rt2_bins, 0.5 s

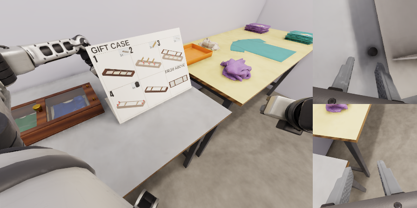R 499 -144 141, 75 0 -66, 0 -100 0, 42. L 472 507 48, 30 -33 -89, -74 -68 1, 36. Base. Head 30 45. Camera 111 41 418, 61 35 -71, 50 -87 0

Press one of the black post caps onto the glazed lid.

0 128 128 128 128 128 128 157 131 120 126 126 123 89 171 128 128 128 128 128
